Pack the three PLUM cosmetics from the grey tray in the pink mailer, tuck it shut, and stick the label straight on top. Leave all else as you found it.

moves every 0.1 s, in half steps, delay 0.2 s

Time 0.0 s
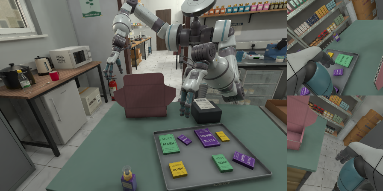C527 R442580496500600499450499413119t521486652i530630654m506630655e473457608 L548590386500600500550500586119t521513652i530370654m506370654e638610448

hold
B500499501
B501496503
B501492506
B502488508
B503484511
B503481514
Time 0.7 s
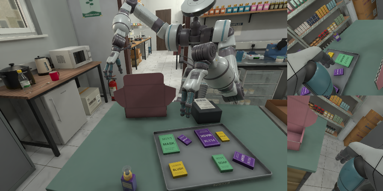C527 R442580495500600499451499413119t521486652i530630654m506630655e472457607 L548590385500600500550500587119t521513652i530370654m506370654e638610448

B504477517
B504474519
B505471522
B506469524
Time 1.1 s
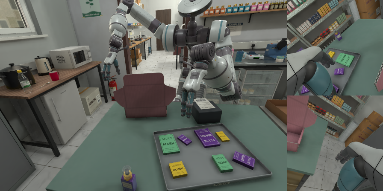C527 R438581492500600499454499411119t521486652i530630654m506630655e464457604 L548590386500600500547500588119t521513652i530370654m506370654e636610452

B506466525
B506464526
B507463528
B507462529
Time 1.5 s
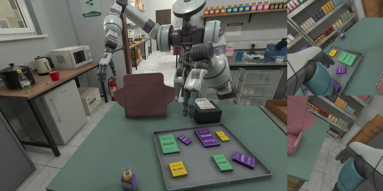C527 R432580483500600499460499408119t521486652i530630654m506630655e450457598 L549590386500600500540500592119t521513652i530370654m506370654e632610458

B507461529
B507460529
B508460529
B508460529
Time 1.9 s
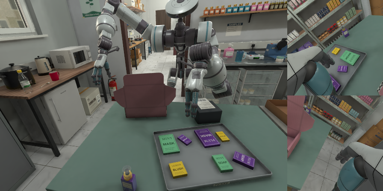C527 R425580473500600499468499405119t521486652i530630654m506630655e434457589 L551590386500600500532500595119t521513652i530370654m506370654e627610464

B507461529
B507463528
B506465527
B506466525
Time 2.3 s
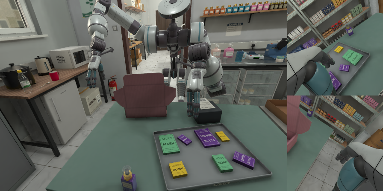C527 R419581464500600499475499403119t521486652i530630654m506630655e418457578 L551590386500600500525500597119t521513652i530370654m506370654e621610471

B506468523
B505471521
B504474519
B504477517
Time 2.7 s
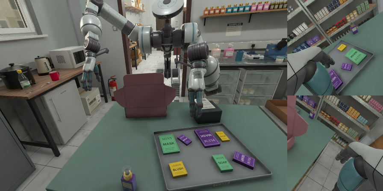C527 R415580452500600499484499401119t521486652i530630654m506630655e405457568 L553590386500600500517500599119t521513652i530370654m506370654e615610476

B504480515
B503484512
B502488509
B501492506
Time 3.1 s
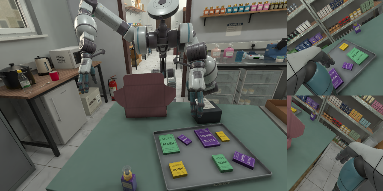C527 R412581446500600499488499401119t521486652i530630654m506630655e396457560 L553590386500600500512500599119t521513652i530370654m506370654e611610479

hold
hold
hold
hold
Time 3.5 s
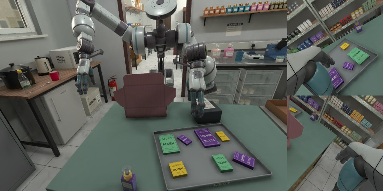C527 R411581443500600499491499400119t521486652i530630654m506630655e393457557 L553590386500600500510500600119t521513652i530370654m506370654e610610480

hold
hold
Li499500500m500502500
Li497500500m500524498
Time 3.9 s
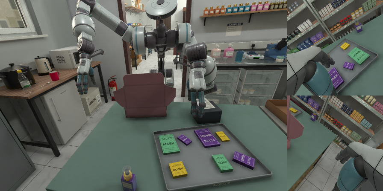C527 R411580443500600499491499400119t521486652i530630654m506630655e394457557 L554590386500600500510500600119t521513652i530370654m506370654e610610480

Li494500500m500554482
Li493500499m502565454
Lm503546449
Lm502519465
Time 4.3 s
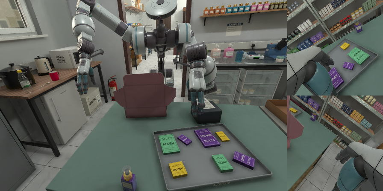C527 R411580443500600499491499400119t521486652i530630654m506630655e393457557 L553590386500600500510500600114t521514652i528371653m506387653e610610480

hold
Lm500501493
Lm500500495
Ri499500500m500498500 Lm500500496
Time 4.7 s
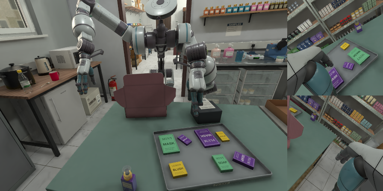C527 R411581443500600499491499400119t521486652i530630654m506630655e393457557 L553590386500600500510500600083t521514652i522374654m508446598e610610480

Ri497500500m500476498
Ri494500500m501446482
Ri493500499m502435454
Rm502454449
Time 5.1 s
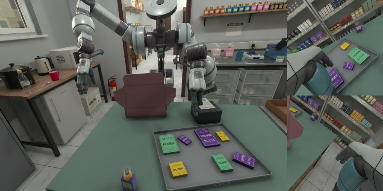C527 R411581443500600499491499400119t521486652i529630654m506622654e393457557 L553590386500600500510500600083t521514652i522374654m508446593e610610480

Rm502481465
hold
Rm500499492
Ri499499500 Li500501500
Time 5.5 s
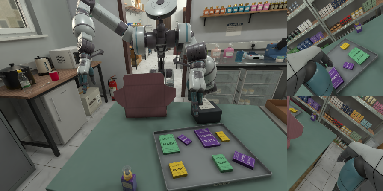C527 R411581443500600499491499400084t521486652i522626654m508555601e393457557 L553590386500600500510500600083t521514652i522374654m508446593e610610480

Rt500503501i500496501 L505500496500502500500t500497501i500504501
Rt500507501i500494500 L514502488500504500500t500493501i500506500
Rt500510501i500493499 L520502480502510499500t500490501i499506499
Rt500510501i500493499 L523502475503522497500t500490501i500507499
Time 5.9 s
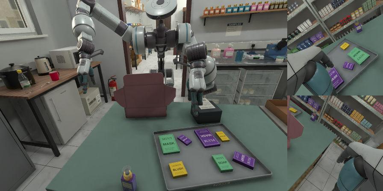C527 R411581443500600499491499400080t521487652i521621655m508554594e393457557 L554590386500600500510500599080t521513652i522380656m508446593e610610480

Rt500510500i500492499 L525502474505532496500t500490500i500502499
Rt500510500i500491500 L526502475505536496500t500496500i500503500
Rt500510500i500490500 L523500475503536497500t500497500
Rt500510500i500494500 L522502476505536496500t499500500i500501500
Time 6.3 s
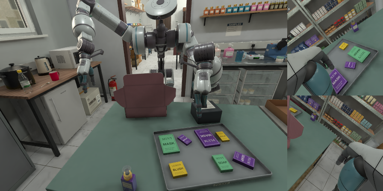C527 R411581443500600499491499400063t522500654i522611655m508554593e393457557 L558591381503600502525497597063t522500654i522387655m508446593e614607478

Rt500510500i500495500 L523502478505538496500t500490501i500510501m500500498
Rt500504500i500499500 L522504479505538496500t500499500i500501500m501500500
Rt500507499i501489499m500500498 L520506480505536496500t500498500m500500501
Rt500499500i500498500m500500499 L520506480505536496500t500491500i501510500m500500499
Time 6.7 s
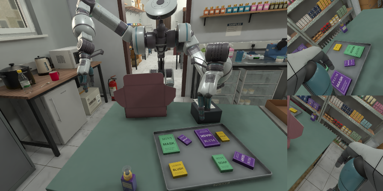C527 R411580443500600499491499400045t522513654i522602655m508554593e393457557 L563591376507600504550493587057t521496654i522391655m508446592e618601475

Rt500502500i500499500 L519508482505536496500t500501499i500499499m499500500
Rt500501500i499502500 L517508480505536496500t500498500i500501500
L517510480505538496500t500505499i499492499m500500501
L519510482505538496500
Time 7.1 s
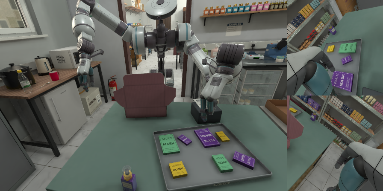C527 R411580443500600499491499400040t522516653i522597654m508554592e393457557 L568593372512599505571488570048t521490654i522397655m508446592e621595472

L517514483505536496500i500497500
L519514482505536496500t500501500
L517518483505536496500
L515522484506536495500
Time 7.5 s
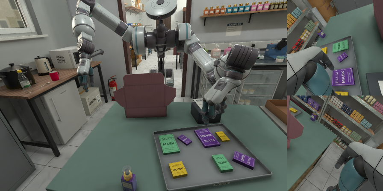C527 R411581443500600499491499400037t522518653i521597654m508554592e393457557 L571595369515599505585484551056t521494653i521390654m508446593e621589468

L514532486506536495500
L511538488505532496500
L508540491502522496500
L505536496500512497500
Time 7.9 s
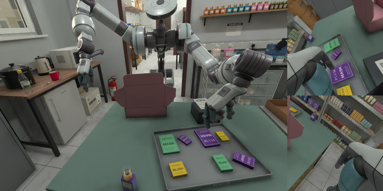C527 R411580443500600499491499400037t522518653i521597654m508554592e393457557 L575599365520598504595480526056t521495653i522390655m508446593e619582463

L502524499
hold
hold
L500500500
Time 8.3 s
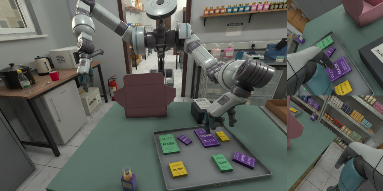C527 R411581443500600499491499400037t522518653i521597654m508554592e393457557 L577607364522597503597477511056t521495653i522390655m508446593e617581463

L500504500
L502508499
L502512499
L500512497
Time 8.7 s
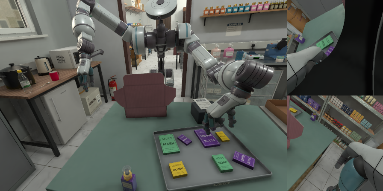C527 R411580443500600499491499400037t522518653i521597654m508554592e393457557 L577608364522597503597477512056t521495653i522390655m508446593e617581463

L500512497
L500512500
L500512500
L500512500
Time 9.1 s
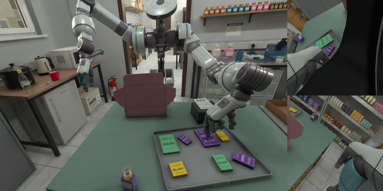C527 R411581443500600499491499400037t522518653i521597654m508554592e393457557 L577610363522597503597477512056t521495653i522390655m508446593e617582463

L500510500
L500500500
Li500499500
hold
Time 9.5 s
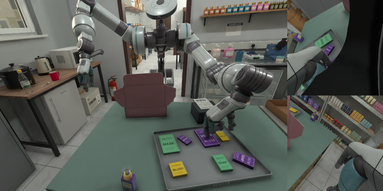C527 R411580443500600499491499400037t522518653i521597654m508554592e393457557 L577612363522598502597478512056t521495653i521390655m508446593e617583464

hold
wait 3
L498502501
L494502502
L490502503
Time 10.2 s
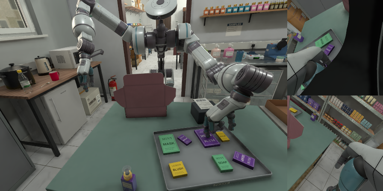C527 R411580443500600499491499400037t522518653i521597654m508554592e393457557 L577611363522597503597477512056t521495653i522390655m508446593e617582463

L487502503
L487502503
L490502503
L493500501
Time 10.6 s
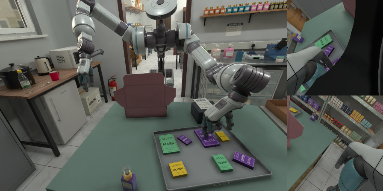C527 R411580443500600499491499400037t522518653i521597654m508554592e393457557 L575611364522597503597478512056t521495653i521390655m508446593e616583464

L497492500
L497484500501500502500i500498499
L486484502499500508500i500499500
L471492506497500515500i500501500
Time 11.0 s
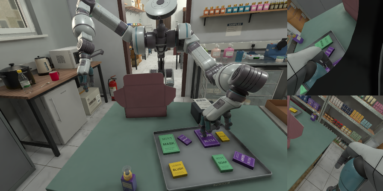C527 R411581443500600499491499400037t522518653i521597654m508554592e393457557 L573611364522597503597478512056t521495653i521390655m508446593e616583464

L459506511497500521500i500501500
L458514509498500525500
L464520507498500523500
L475516505497498518500
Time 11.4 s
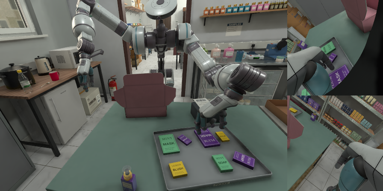C527 R411580443500600499491499400037t522518653i521597654m508554592e393457557 L566610366510599501599489512056t521495653i521390654m508446593e615586465

L487508503
hold
hold
L500502500
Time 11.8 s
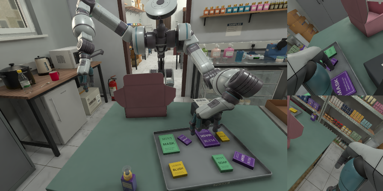C527 R411580443500600499491499400037t522518653i521597654m508554592e393457557 L562612366500600500599500513056t521495653i521390654m508446593e614592468

hold
hold
L498502501
hold
hold
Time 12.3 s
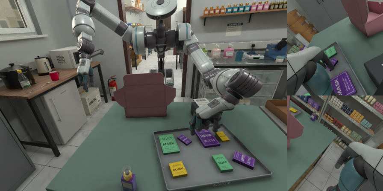C527 R411581443500600499491499400037t522518653i521597654m508554592e393457557 L562612366500600500599500513056t521495653i521390654m508446593e614592468

hold
L502502499500502500500
L503506497
L506510498
L506510498
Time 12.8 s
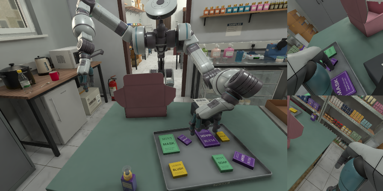C527 R411580443500600499491499400037t522518653i521597654m508554592e393457557 L562613366500600500599500512056t521495653i521390654m508446593e613592468

L506510498500502500500
L506510498
L506510498
L506510498
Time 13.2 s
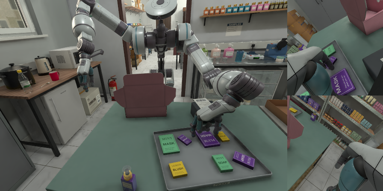C527 R411580443500600499491499400037t522518653i521597654m508554592e393457557 L563615366500600500599500511056t521495653i521390654m508446593e614592468

L503510497
L502512499
L500512500
L500500500
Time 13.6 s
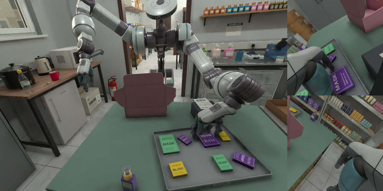C527 R411580443500600499491499400037t522518653i521597654m508554592e393457557 L564617365500600500599500511056t521495653i521390654m508446593e614592468

hold
hold
hold
hold
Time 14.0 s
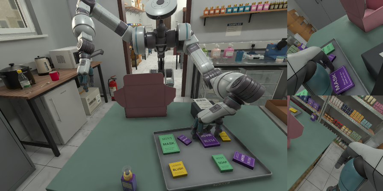C527 R411581443500600499491499400037t522518653i521597654m508554592e393457557 L564618365500600500599500511056t521495653i521390654m508446593e614592468

hold
Lt500499500i500502500
Lt500495500i500506500
Lt500494500
L498500501t500498500i500503500
Lt500494500i500506500m500500498
L500500500t500491500i501509500m500501496
Lt500489500i501511500
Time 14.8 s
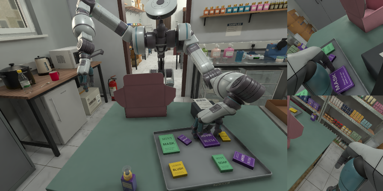C527 R411580443500600499491499400037t522518653i521597654m508554592e393457557 L564617365500600500599500511049t522490653i521395654m508446593e614592468

Lt500490500i501510500m500500496
Lm501500496
Lt501490499i501510499m501500496
Lm500500496
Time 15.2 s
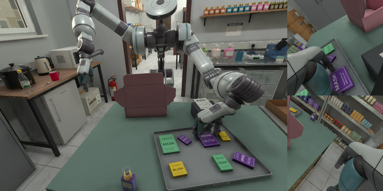C527 R411580443500600499491499400037t522518653i521597654m508554592e393457557 L564617365500600500599500511041t521485653i522401654m508446588e614592468

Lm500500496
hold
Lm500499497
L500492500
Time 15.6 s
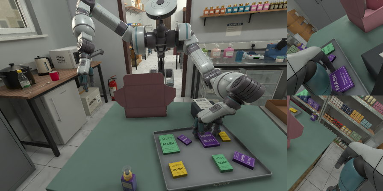C527 R411581443500600499491499400037t522518653i521597654m508554592e393457557 L564617365500600500599500511041t522485653i522401654m509446583e614592468

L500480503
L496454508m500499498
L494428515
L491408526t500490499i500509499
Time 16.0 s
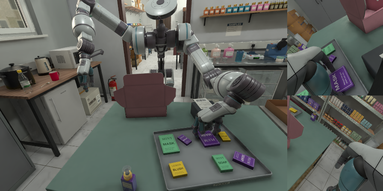C527 R411581443500600499491499400037t522518653i521597654m508554592e393457557 L564616365500600500599500511041t522485653i522401654m509445580e614592468

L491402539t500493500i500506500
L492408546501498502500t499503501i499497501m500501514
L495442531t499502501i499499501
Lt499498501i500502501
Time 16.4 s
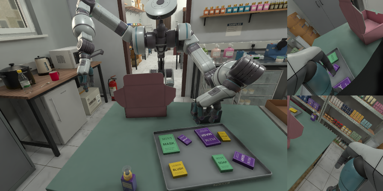C527 R411581443500600499491499400037t522518653i521597654m508554592e393457557 L562601370500600500599500511025t522474652i522412653m509444579e616590467

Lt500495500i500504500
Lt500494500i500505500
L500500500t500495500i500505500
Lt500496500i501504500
